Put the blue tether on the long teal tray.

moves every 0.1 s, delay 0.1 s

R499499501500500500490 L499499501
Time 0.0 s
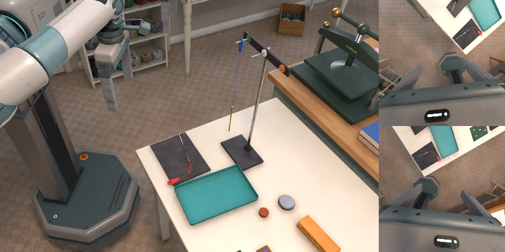C546 R456654433500600500484500401128e408600364 L485658537500600500484500401128e475605620

R502499503500499499500
R506499506500499497491
R517498513501497493500
R528498522502495489490
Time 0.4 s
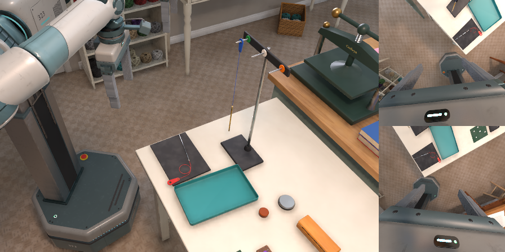C546 R458654434502600500485501401109e409600364 L485658537500600500485500401128e475605620

R541497531502492485500
R550496538503491481491e526496516
R556494542503490479500
R559493544504489477490
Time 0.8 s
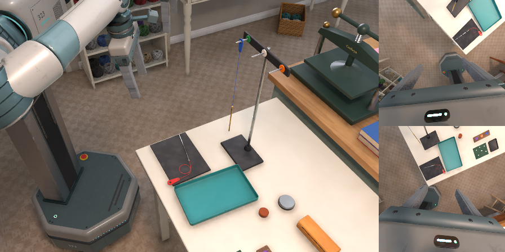C546 R470654443517598504493505400090e415599367 L485658537500600500485500401128e475605620

R560492546504489477500
R559492546504488477491
R559492546504489476500e529505520
R559491546504489476490
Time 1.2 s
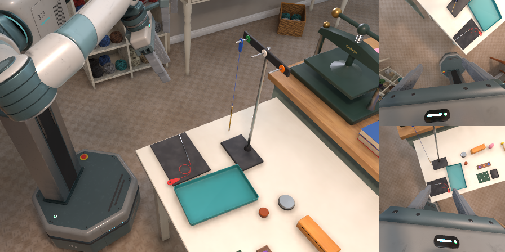C546 R489652457539592511507509401071e424599374 L485658537500600500485500401128e475605620

R558491545504489476500
R556491544504489476490
R555492543504488476500
R554492542504488476495
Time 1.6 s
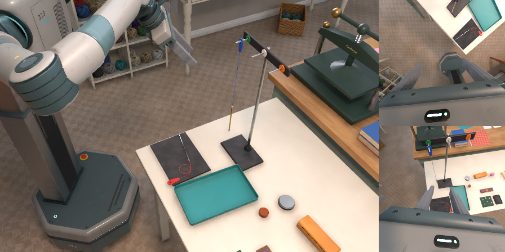C546 R507650471558579520521509403051e433601380 L485658537500600500485500401128e475605620

R553493540503489476500
R550495539503489477500
R545496535503490478500
R540497531504490480500e518530512
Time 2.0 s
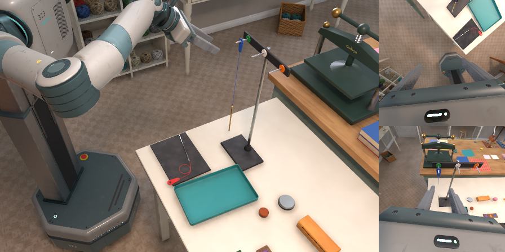C546 R524648484572562530535506406046e441608385 L485658537500600500485500401128e475605620

R533498525503492482500e514526509
R526499520503493485500e511524507
R519499514502495489500e509521506
R512500510502496492500
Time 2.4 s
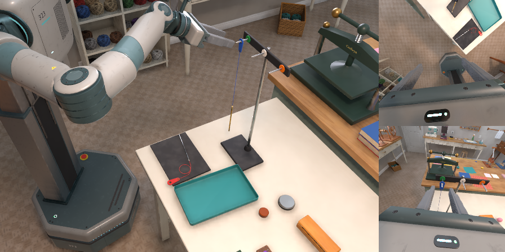C546 R536648493579546540544501410046e446618389 L485658537500600500485500401128e475605620

R507499506501498495500
hold
hold
hold
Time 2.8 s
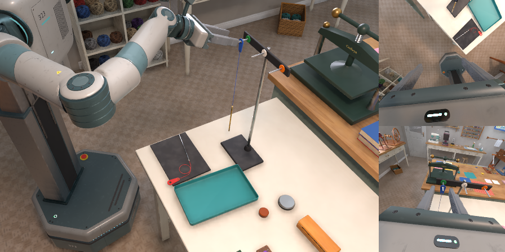C546 R538648494580543541546500411046e447620389 L485658537500600500485500401128e475605620

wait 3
R498499499
hold
R498498500
R498498500
hold
hold
R506505502500500500496
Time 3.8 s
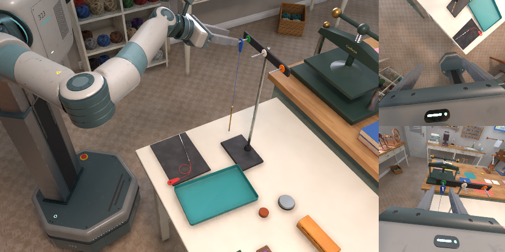C546 R537648494581542541546500411046e447620389 L485658537500600500485500401128e475605620

R514511504500500500492
R522516507
R525517509
R521513509
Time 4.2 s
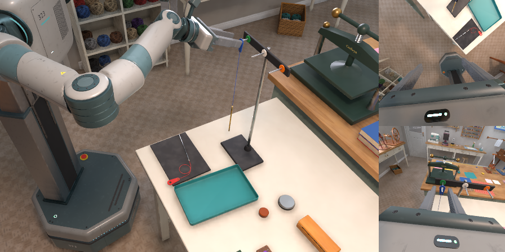C546 R542651496580543541546500411038e449622391 L485658537500600500485500401128e475605620

R515509507
hold
hold
hold
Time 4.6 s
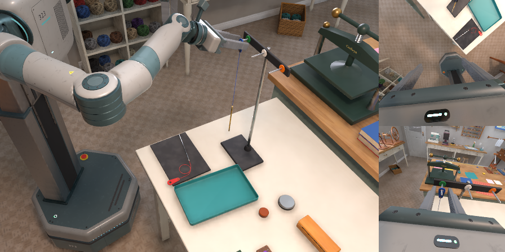C546 R547655498580543541546500411038e452625395 L485658537500600500485500401128e475605620

R499499500500500499462
hold
hold
R499499500500500500500
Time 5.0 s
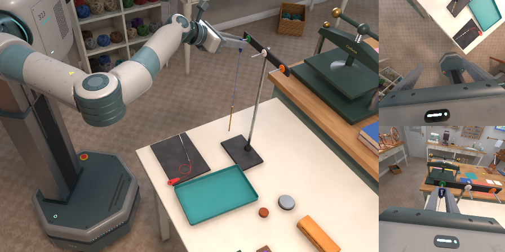C546 R548655498581542541546500411021e452625395 L485658537500600500485500401128e475605620

hold
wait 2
R497498499
R494497497
R490497495
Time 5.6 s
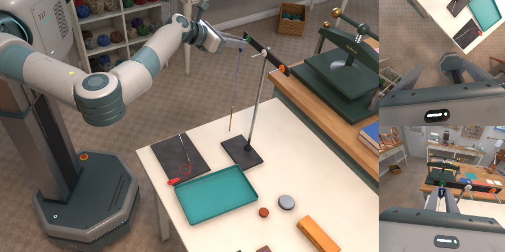C546 R547655498581542541546500411021e452625395 L485658537500600500485500401128e475605620

R486497494
R484498493
R482498492
R480499487
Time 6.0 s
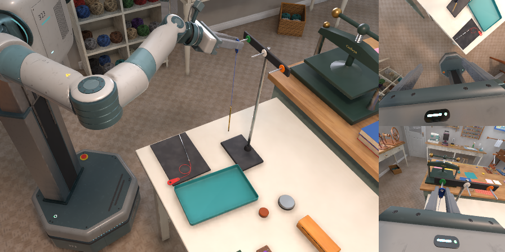C546 R544654496581542541546500411021e450625393 L485658537500600500485500401128e475605620

R478499482500501500500
R475499474500504501500
R472499467500508503500
R470499463500513504500e482493480
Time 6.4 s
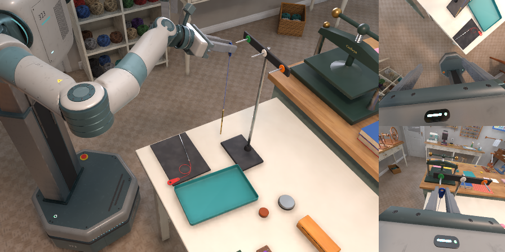C546 R536654488582543539542500409021e445626385 L485658537500600500485500401128e475605620

R470499460500516505500
R470500455500520506500
R471500451500521506500
R471500444500523507500
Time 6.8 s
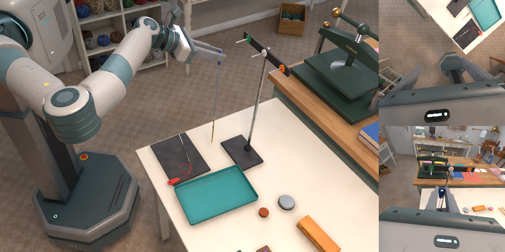C546 R527654475585547523525503403021e439623380 L485658537500600500485500401128e475605620

R471500440500523507500
R471500436500523507500
R471500435500523507500
R471499434500523506500e476490482
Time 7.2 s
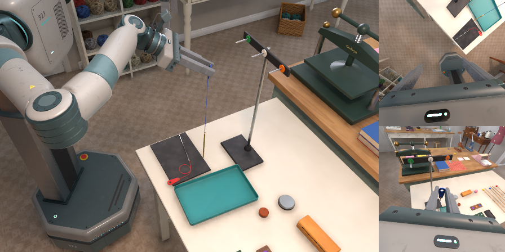C546 R518654455584554502500504400021e432621374 L485658537500600500485500401128e475605620

R471499435500523506500
R473500439500523507500
R475500444500523507500
R478500452500524507500
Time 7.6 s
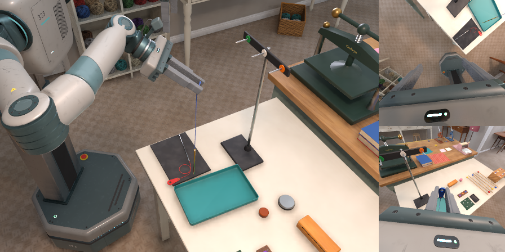C546 R511654438580558485479504402021e426618369 L485658537500600500485500401128e475605620

R481499458500523507500
R483499464500521506500
R485499468500519506500
R487499474500515504500
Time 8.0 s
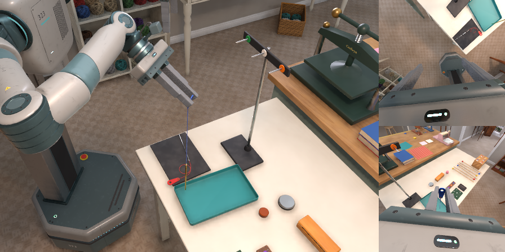C546 R506655424570564468456502410021e424616368 L485658537500600500485500401128e475605620

R490499480500510503500
R493499488
R496499494499503501500
hold
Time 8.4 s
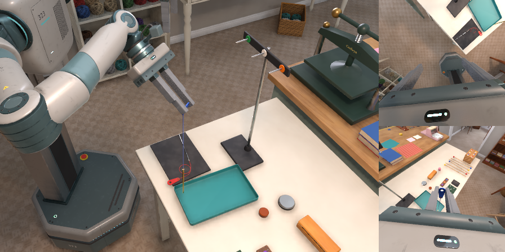C546 R503655418564566460447500415021e424616368 L485658537500600500485500401128e475605620

hold
hold
hold
hold
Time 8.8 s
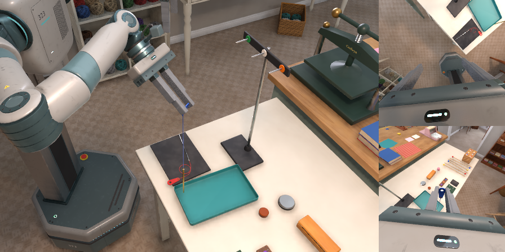C546 R503655417563566459446499416021e424615369 L485658537500600500485500401128e475605620

hold
R499504500501500500500
R500512501501501500500
R504525502502502501500
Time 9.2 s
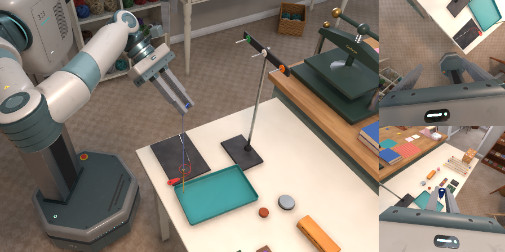C546 R503656417563566459446500416021e424616368 L485658537500600500485500401128e475605620

R510536504503503501500
R522541509505504502500
R534542514506504502500e527519518
R544539518507505503500
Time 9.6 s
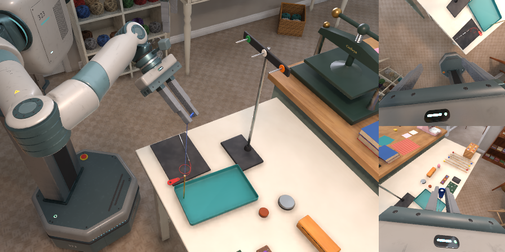C546 R509668419560569460442502418021e429622371 L485658537500600500485500401128e475605620

R549537519508507504500
R549538519510508504500
R547541518511509505500
R543547516513510505500
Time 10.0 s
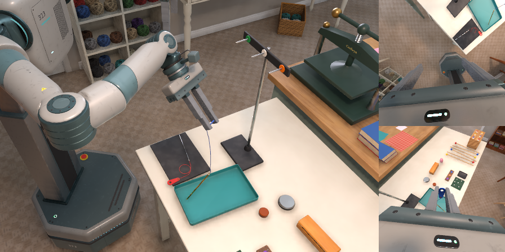C546 R523679424554575461436506423021e438626378 L485658537500600500485500401128e475605620

R539551513514512506500
R533557510515513506500
R528561507516514507500
R525564502517514507500
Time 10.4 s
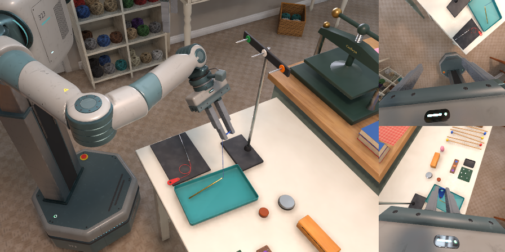C546 R535696428543584467426511434021e447634388 L485658537500600500485500401128e475605620

R523564497517515508500
R522564488517515508500
R520562480517515508500
R512562473517515507500
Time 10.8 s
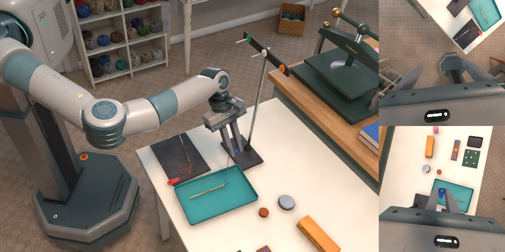C546 R544719426527594478414514451021e452648396 L485658537500600500485500401128e475605620

R501561469518515507500
R485561470518515507500
R472560473517515507500
R462558478517515508500
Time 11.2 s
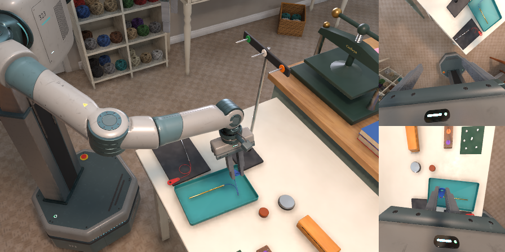C546 R543736418518598491407514467021e451655397 L485658537500600500485500401128e475605620

R456556484517515508500
R453555487517515508500
R452554491517515508500
R454550493516514508500
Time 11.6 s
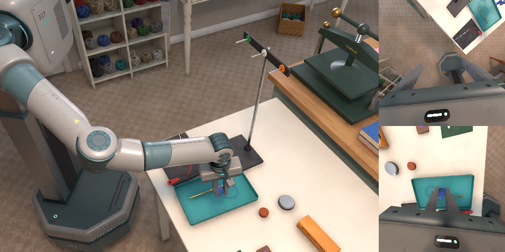C546 R530754413509599507402510485021e443666392 L485658537500600500485500401128e475605620

R457545495515513507500
R463538497513511506500
R469530498510509505500
R478521500507506504500
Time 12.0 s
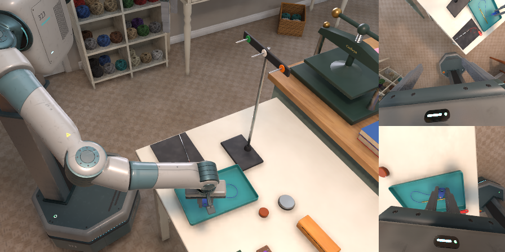C546 R516770411503597523400503501021e433677386 L485658537500600500485500401128e475605620

R485514500505504503500
R491508500
hold
hold
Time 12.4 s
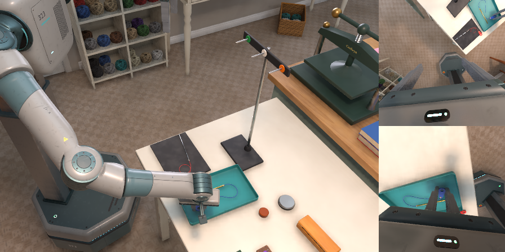C546 R513774410501596528400500504021e432679386 L485658537500600500485500401128e475605620

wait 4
R499498501
R499498502
hold
hold
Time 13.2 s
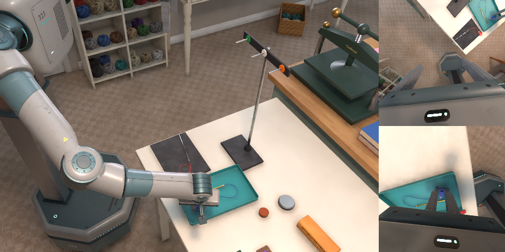C546 R512774411501596528400500504021e432679386 L485658537500600500485500401128e475605620

hold
R499498500500500500511
hold
hold
R499499501
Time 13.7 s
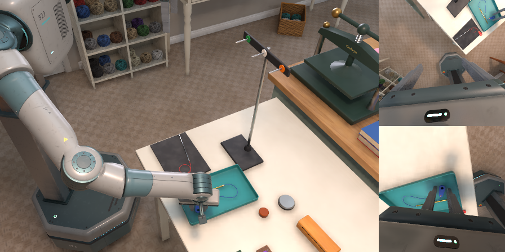C546 R512774411501596528400500504032e432679386 L485658537500600500485500401128e475605620

R499498501500501499506
R499495501
R498489499500500500512
R498474498
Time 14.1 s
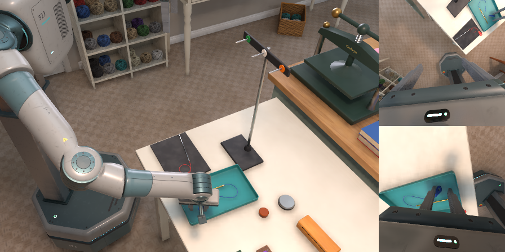C546 R513774411501596528400500505038e431679386 L485658537500600500485500401128e475605620

R499457496500500500522
R499441495
R498432493500500500518
R498431494
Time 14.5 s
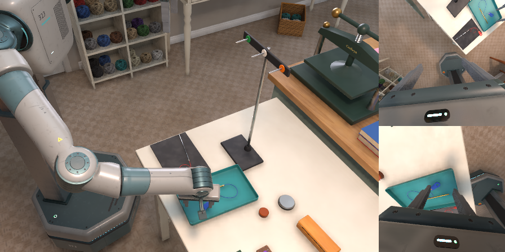C546 R513763409502596527400500505072e430674381 L485658537500600500485500401128e475605620

R498437494
R498456496
R499475499
hold
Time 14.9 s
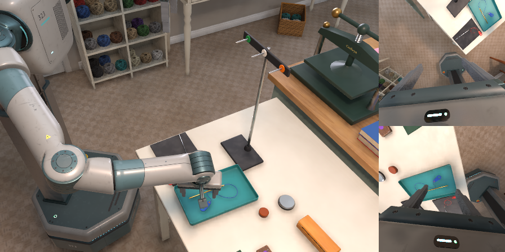C546 R512742407502596527400500505090e428664375 L485658537500600500485500401128e475605620

hold
R499498501
hold
hold
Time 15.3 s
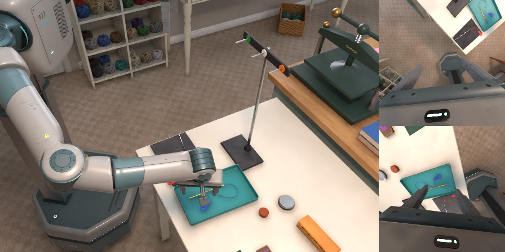C546 R512741407501596528400500505090e428664375 L485658537500600500485500401128e475605620

hold
hold
hold
hold
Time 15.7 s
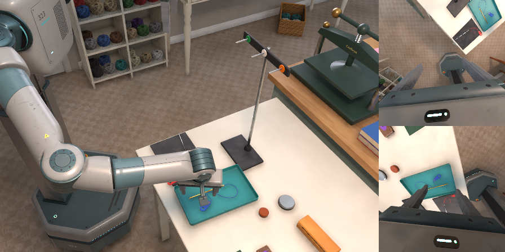C546 R512741407501596528400500505090e428664375 L485658537500600500484500401128e475605620

hold
hold
hold
hold
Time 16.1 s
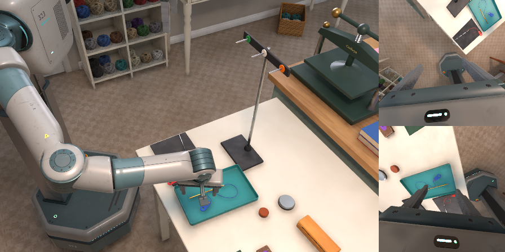C546 R512741407501596528400500505090e428664375 L485658537500600500484500401128e475605620

done
